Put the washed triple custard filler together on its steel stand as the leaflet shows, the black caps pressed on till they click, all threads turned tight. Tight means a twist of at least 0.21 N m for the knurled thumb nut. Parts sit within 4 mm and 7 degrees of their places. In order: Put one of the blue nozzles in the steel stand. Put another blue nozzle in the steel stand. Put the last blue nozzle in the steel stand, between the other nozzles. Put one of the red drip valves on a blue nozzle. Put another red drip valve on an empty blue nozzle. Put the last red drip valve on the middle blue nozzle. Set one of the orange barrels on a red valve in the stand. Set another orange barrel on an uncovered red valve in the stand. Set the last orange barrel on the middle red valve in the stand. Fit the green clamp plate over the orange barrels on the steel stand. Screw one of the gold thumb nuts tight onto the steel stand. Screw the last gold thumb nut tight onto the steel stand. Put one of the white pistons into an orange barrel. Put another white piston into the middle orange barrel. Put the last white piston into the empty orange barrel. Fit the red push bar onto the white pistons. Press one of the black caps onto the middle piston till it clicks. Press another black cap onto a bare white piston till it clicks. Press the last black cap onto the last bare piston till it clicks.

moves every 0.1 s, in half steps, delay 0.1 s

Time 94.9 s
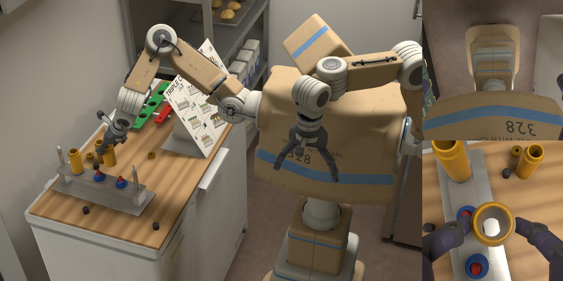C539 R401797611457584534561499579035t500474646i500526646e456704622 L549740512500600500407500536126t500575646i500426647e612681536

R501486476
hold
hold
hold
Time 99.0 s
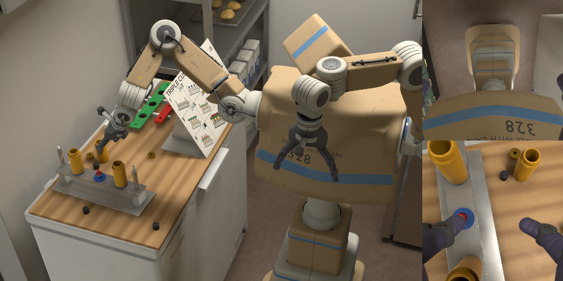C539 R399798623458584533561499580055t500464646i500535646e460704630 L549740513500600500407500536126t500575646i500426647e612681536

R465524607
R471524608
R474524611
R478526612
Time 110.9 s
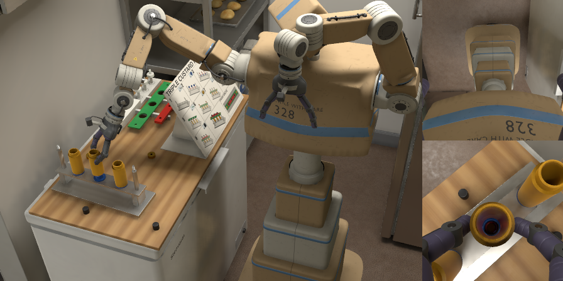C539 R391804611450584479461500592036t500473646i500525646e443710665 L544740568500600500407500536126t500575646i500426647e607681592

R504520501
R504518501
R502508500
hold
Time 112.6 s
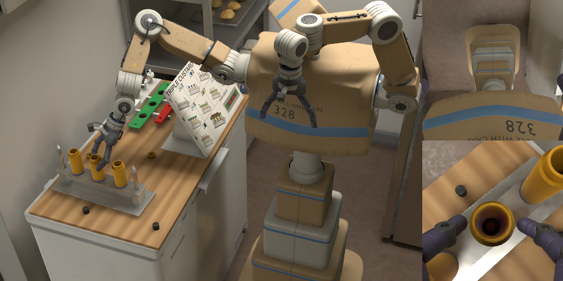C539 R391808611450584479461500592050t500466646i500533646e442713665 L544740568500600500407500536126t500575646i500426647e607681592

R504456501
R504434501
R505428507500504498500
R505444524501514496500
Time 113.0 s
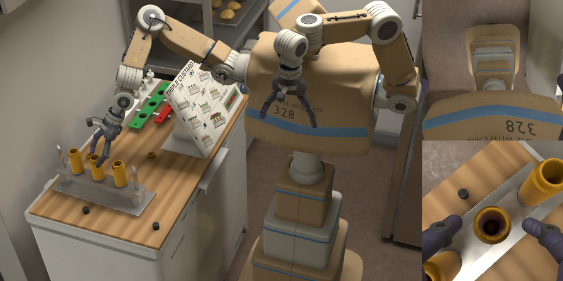C539 R391799611450584479461500592062t500460646i500539646e446706667 L544740568500600500407500536126t500575646i500426647e607681592

R507470544503524495500
R507498571504538491500
R509514592503550488500
R511524601501554488500
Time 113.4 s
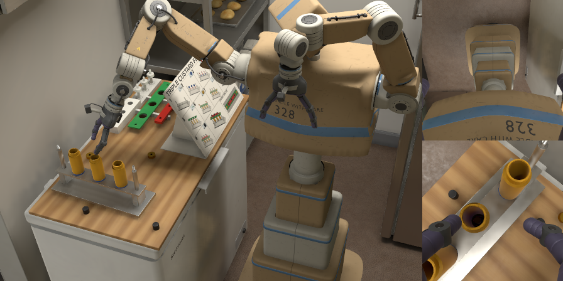C539 R392795622451587490481500598063t500460646i500540646e449703669 L544740568500600500407500536126t500575646i500426647e607681592

R513526601501556486500
R517526604499558485500
R519526602499556487500
R519526602499556487500
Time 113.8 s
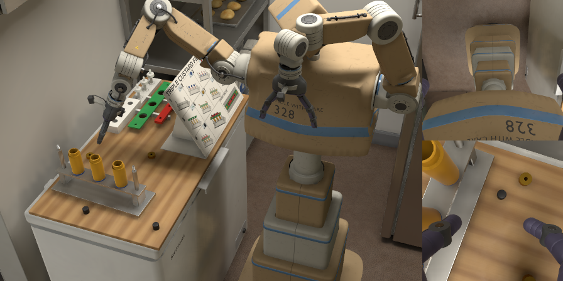C539 R394801643460591508521501598063t500460646i500540646e449705675 L544740568500600500407500536126t500575646i500426647e607681591

R521526603497556487500
R523526603494556489500
R525526604492556488500
R527524602492554488500
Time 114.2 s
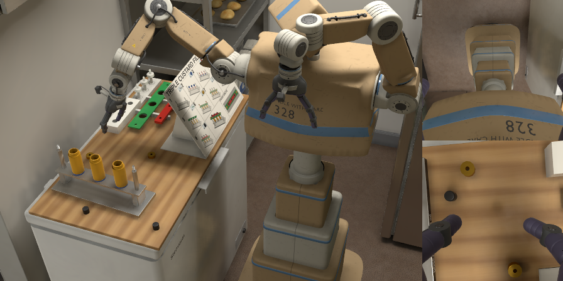C539 R398807665473595518558501581063t500460646i500540646e451707682 L544740568500600500407500536126t500575646i500426647e607681591

R530524600492554490500
R531526603491556492500
R533526603489554494500
R534524599489552494500
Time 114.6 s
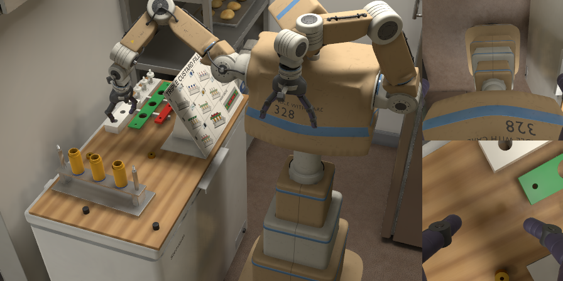C539 R404813686488597519585501552063t500460646i500540646e454710690 L544740568500600500407500536126t500575646i500426647e607681591

R535524602489554496500
R538524600489554496500
R542524599488552497500
R542524599488552499500
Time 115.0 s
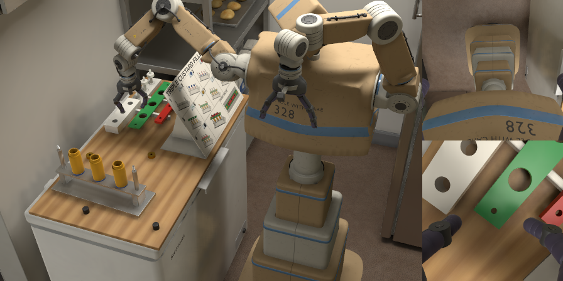C539 R412819707498599513599500516063t500460646i500540646e458714699 L544740568500600500407500536126t500575646i500426647e607681591

R544524601487554501500
R546524600487552501500
R546524592489548502500
R537518574491540502500
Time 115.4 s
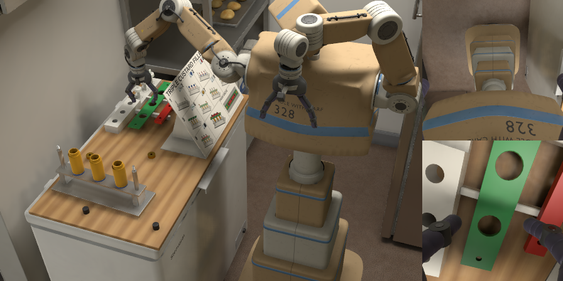C539 R421825727501600503598500478063t500460646i500540646e465721709 L544740568500600500407500536126t500575646i500426647e607681591

R526510549495526503500
R514504521498512502500
R507500508
hold
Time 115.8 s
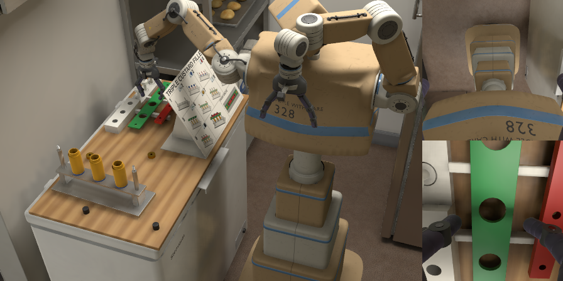C539 R425828736500600499593500462063t500460646i500540646e467724712 L544740568500600500407500536126t500575646i500426647e607681591

hold
hold
hold
R500506498
R501516496
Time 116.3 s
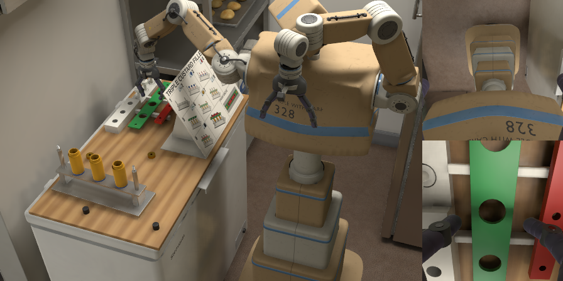C539 R425829736500600500593500463063t500460646i500540646e467725712 L544740568500600500407500536126t500575646i500426647e607681591

R501528496
R502534498
R502530498
R502524498
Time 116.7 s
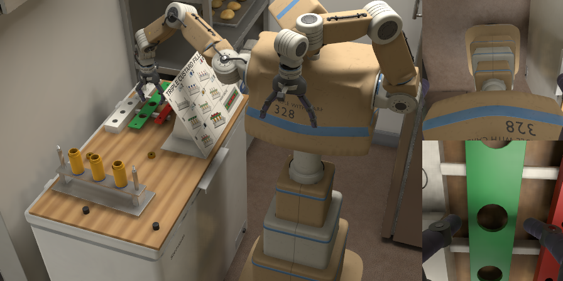C539 R425835735500600499593500463063t500460646i500540646e466730712 L544740568500600500407500536126t500575646i500426647e607681591

R502512500502500500500
hold
hold
R502496498
Rt500505500i500495500
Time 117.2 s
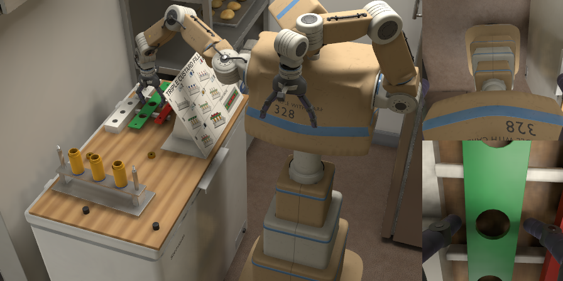C539 R425837736500600500593500463063t500460646i500540646e465731712 L544740568500600500407500536126t500575646i500426647e607681591

hold
Rt500505500
Rt500505500i500495500
Rt500505500i500495500
Rt500499500
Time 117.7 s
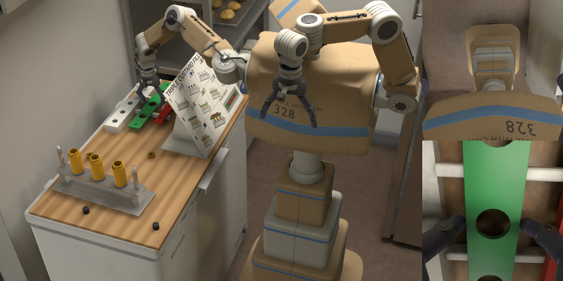C539 R425837735500600500593500463051t500465646i500533647e465731712 L544740568500600500407500536126t500575646i500426647e607681591

Rt500504499i500493499
Rt500513497i500481496
Rt500523494i500470491
Rt500523493i500468489
Rt500524493i500467489
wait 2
R502478498
R502458498
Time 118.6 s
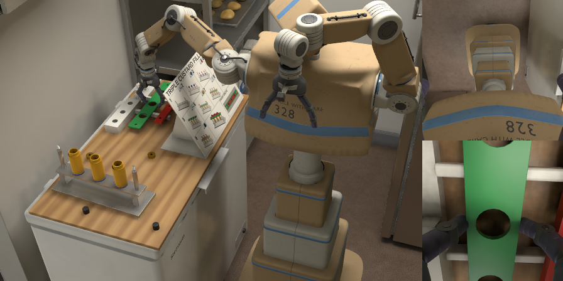C539 R425837735500600500593500463048t500468646i500532646e465730712 L544740568500600500407500536126t500575646i500426647e607681591

R501436494500498500500
R497424485500494500500
R486424462500486500500
R474438439498476500500e491462476
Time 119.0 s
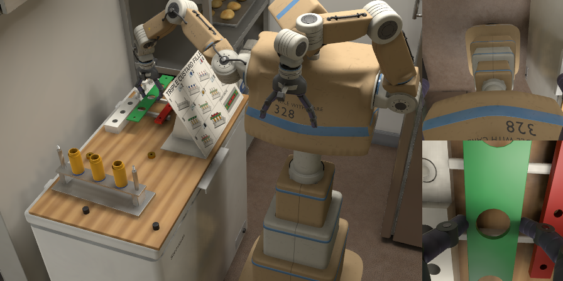C539 R424824733500600501594501465048t500468646i500532646e467719709 L544740568500600500407500536126t500575646i500426647e607681591

R466456421498468500500
R464466412498464500500
R464472410500462500500
R466474409500462500500
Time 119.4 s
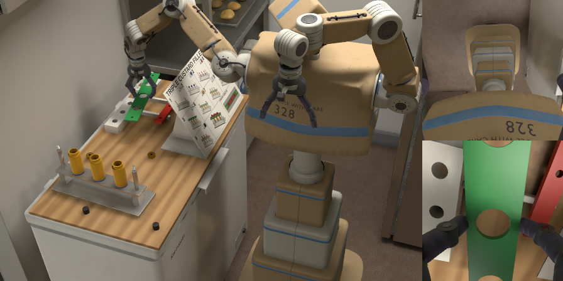C539 R416816717500600500599500488048t500468646i500532646e463713703 L544740568500600500407500536126t500575646i500426647e607681591

R469474405498462500500 L504498501
R471474406498464500500
R473474408498464500500
R475474409498464500500
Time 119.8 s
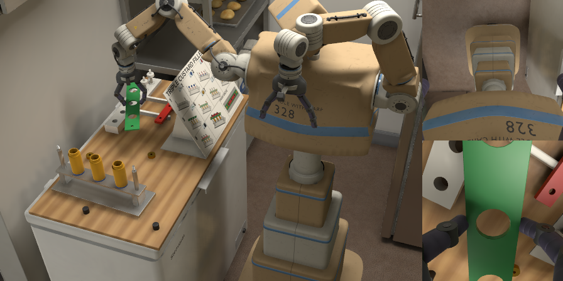C539 R409811697500600501599500515048t500468646i500532646e458709694 L544740568500600500407500536126t500575646i500426647e607681591

R477472407500462500500
R479474408500464500500
R481474408498464502500
R481472406498464502500
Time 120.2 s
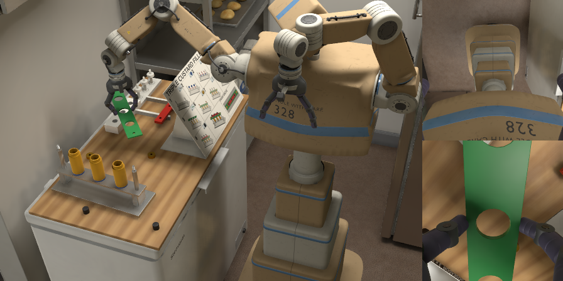C539 R404806678500600501592499540048t500468646i500532646e453706685 L544740568500600500407500536126t500575646i500426647e607681591

R483472406498462500500
R485474407498462500500
R488474403498462500500
R488472403500464500500
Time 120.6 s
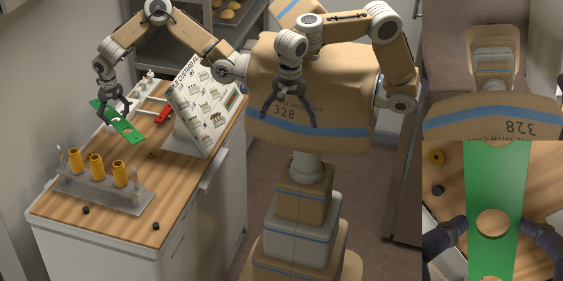C539 R400801658500600500577500564048t500468646i500532646e449704673 L544740568500600500407500536126t500575646i500426647e607681591

R490472404500464500500
R492472404498464502500
R494472405498464502500
R495474411498466502500
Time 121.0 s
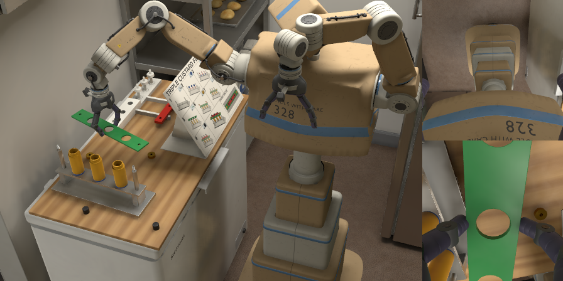C539 R397796637500600501558500582048t500468646i500532646e447703659 L544740568500600500407500536126t500575646i500426647e607681592

R497480430498472500500
R500484453498482500500
R503490478500490500500
hold
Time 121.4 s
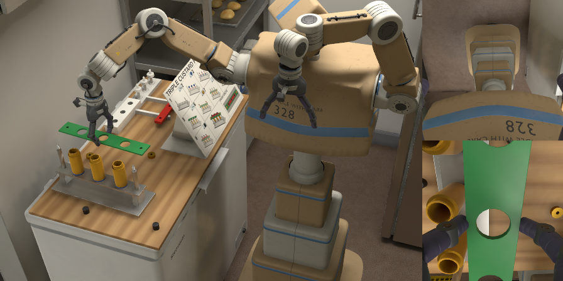C539 R396793624500600501543499590048t500468646i500532646e447702650 L544740568500600500407500536126t500575646i500426647e607681592

R502496500498500502500
hold
hold
hold
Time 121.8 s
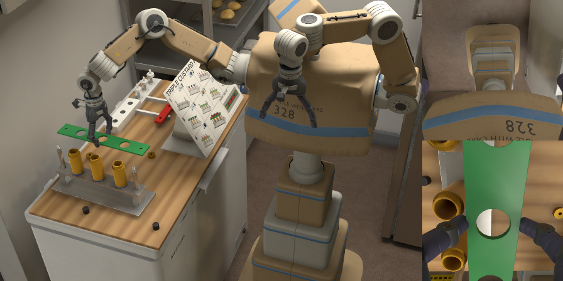C539 R396793624500600500542500591048t500468646i500532646e447702650 L544740568500600500407500536126t500575646i500426647e607681592

hold
R505494503
hold
R503494503
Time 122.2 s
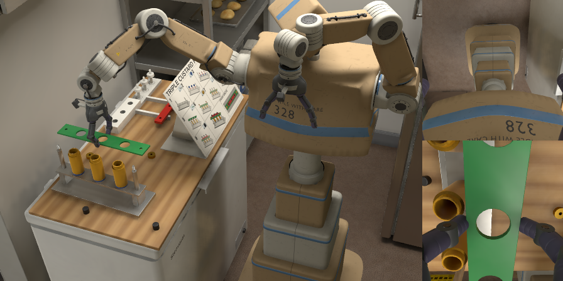C539 R396793624500600500542500591048t500468646i500532646e447702650 L544740568500600500407500536126t500575646i500426647e607681592

hold
hold
hold
R497498487
R488500469
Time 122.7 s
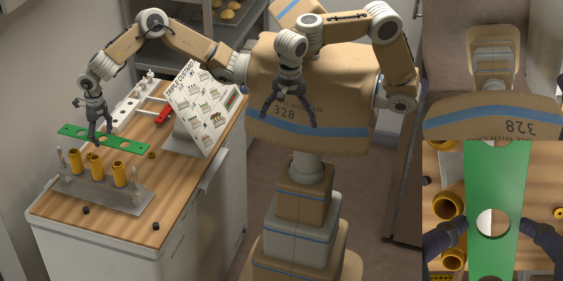C539 R396793624500600500542500591048t500468646i500532646e447703649 L544740568500600500407500536126t500575646i500426647e607681592

R483502455
R480504449
R481508453
R487510465498500502500
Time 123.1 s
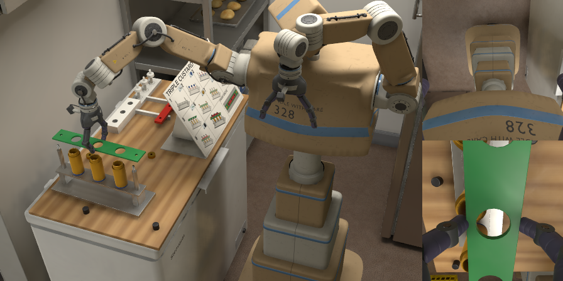C539 R392794614500600500542500591048t500468646i500532646e445708639 L544740568500600500407500536126t500575646i500426647e607681592

R494514482
R501518496
R504520501500500502500
R504520501
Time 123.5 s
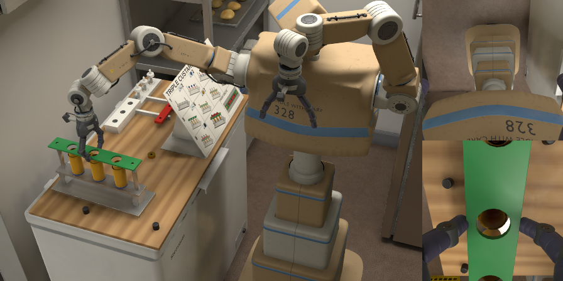C539 R390798610500600499542501591047t500468646i500533646e444711637 L544740568500600500407500536126t500575646i500426647e607680592

R503528503
R502528502i500467488
R503518503t500512497i500481494
Rt500513497i500480494
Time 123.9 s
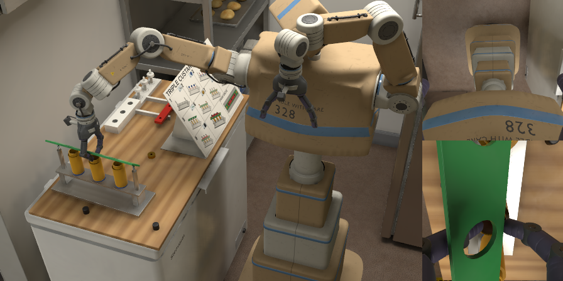C539 R390801610499600499542501591018t500483642i500517642e443712637 L545740568500600500407500536126t500575646i500426647e607681592

Ri500478493
Rt500513496i500477492
hold
R503512503
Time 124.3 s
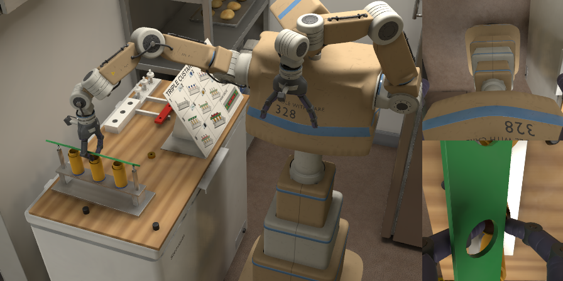C539 R390801610498600499542502591017t500484642i500518643e443712637 L545740568500600500407500536126t500575646i500426647e606681591

R503506503503500497500
R502500502
R502496502
R503492503t500511496i500479492
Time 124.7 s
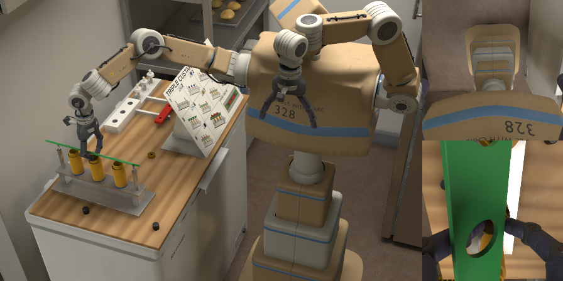C539 R390800610500600500542500591017t500483643i500517644e443712636 L544740568500600500407500536126t500575646i500426647e606681592

R504490501t500510496i500482493
R504488501t500508497i500485495
R506486501t500506498i500490496
R506488501t500503499i500493498
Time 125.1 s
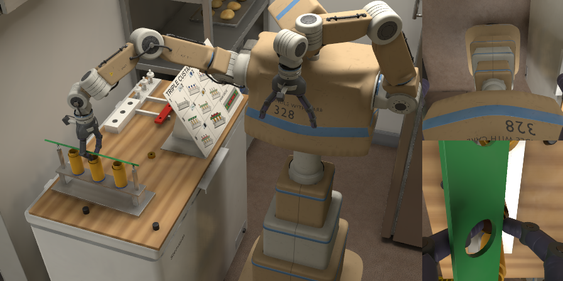C539 R390799610500600500542500591017t500483644i500516644e444711636 L544740568500600500407500536126t500575646i500426647e607681592

Rt500501500i500497499
Rt500499500i500501500
Rt500497500i500503500
Rt500498502i500504502
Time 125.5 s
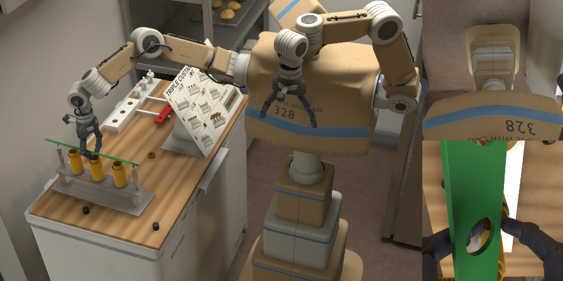C539 R390798610500600500542500591019t500481644i500517645e444711636 L544740568500600500407500536126t500575646i500426647e607681592

hold
R502496500t500498501i500502501
R502496498t500496500i500503500
R503498497t500495500i500504500
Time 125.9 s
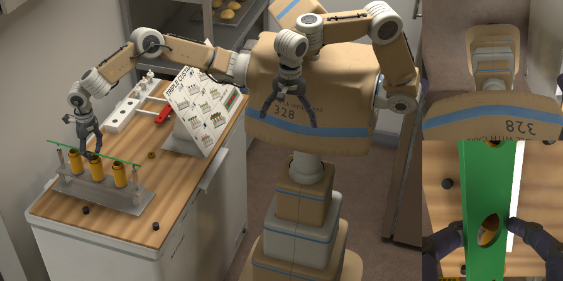C539 R390798610500600500542500591027t500479646i500522646e444711636 L544740568500600500407500536126t500575646i500426647e607681592

R501498496t500496500
Ri500502500
R504496501
hold
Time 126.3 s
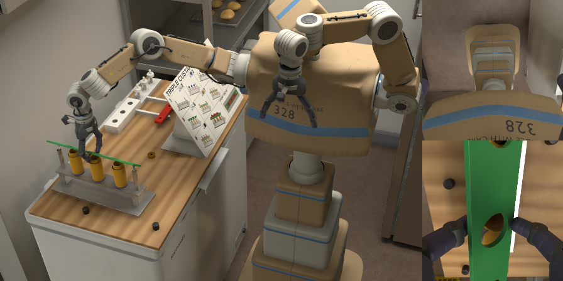C539 R389798609500600500542500591035t500475646i500526646e444712635 L544740568500600500407500536126t500575646i500426647e607681592

hold
hold
Rt500495500i500505500
R503498503
R503500503i500506500
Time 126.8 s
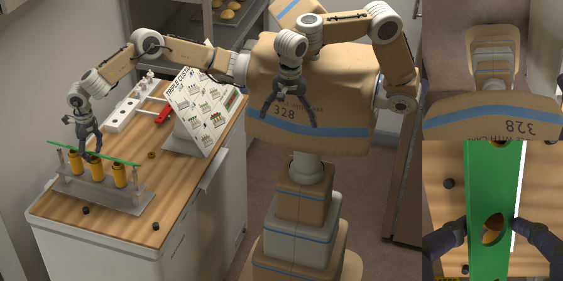C539 R389798609500600500542500591039t500472646i500528646e444712635 L544740568500600500407500536126t500575646i500426647e607681592

R503502503
hold
R503500503i500500501
Ri500498500
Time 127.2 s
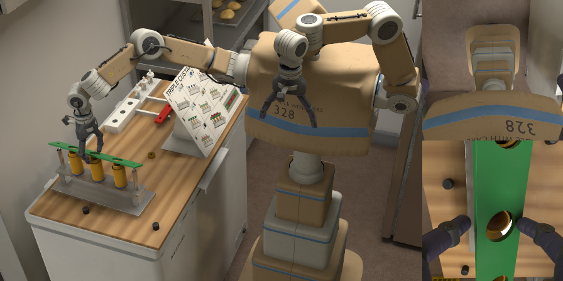C539 R389799609500600500542500591046t500470646i500533647e443712635 L544740568500600500407500536126t500575646i500426647e607681592

hold
hold
Ri500498500
hold
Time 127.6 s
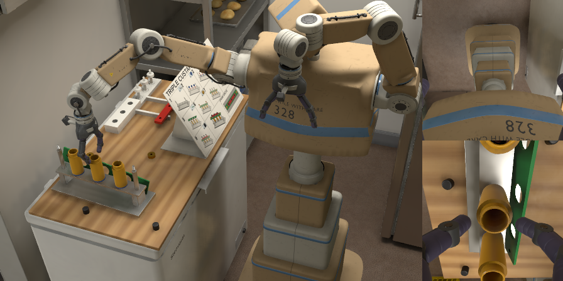C539 R389799609500600500542500591045t500470646i500531647e443712636 L544740568500600500407500536126t500575646i500426647e607681592

Ri500499500
hold
hold
hold
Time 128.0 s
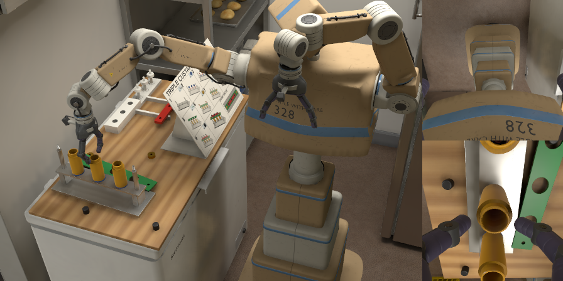C539 R389799609500600500542500591044t500470646i500530647e443712636 L544740568500600500407500536126t500575646i500426647e607681592

hold
hold
hold
R504480501t500496500i500504500
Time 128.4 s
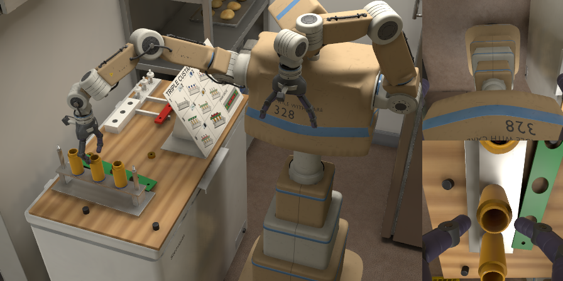C539 R389799609500600500542500591044t500470646i500530647e443712636 L544740568500600500407500536126t500575646i500426647e607681592

R507464506t500491500i500509500
R513462525498502502500i500508500
R520472547498506502500
R527486573498508502500
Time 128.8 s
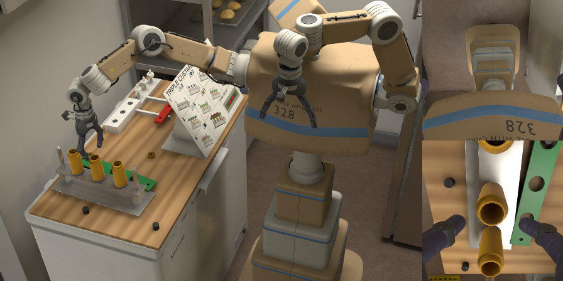C539 R391794612499600499543501590059t500462646i500537647e445706641 L544740568500600500407500536126t500575646i500426647e607680592

R532496587496510501500
R533510583496510501500e503492591
R528524567498508502500
R521550545
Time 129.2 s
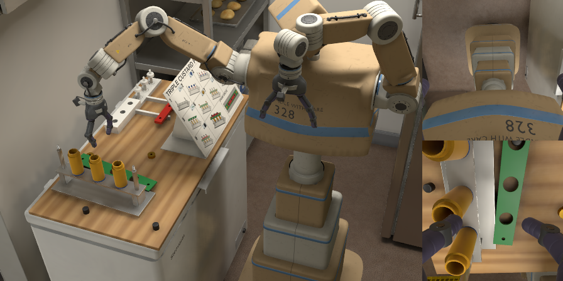C539 R396795628498600496549505587061t500461646i500538647e447704660 L544740568500600500407500536126t500575646i500426647e607681592

R514572528500502500500
R508584512500502500500
R503586505
R503588503
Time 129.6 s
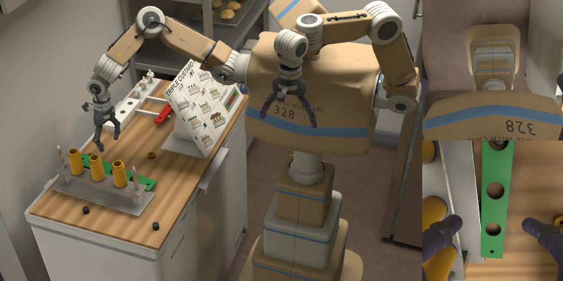C539 R398811633498600496551505586061t500461646i500538647e442712663 L544740568500600500407500536126t500575646i500426647e607681591

R503584503
R504566501
R504546501
R502524500
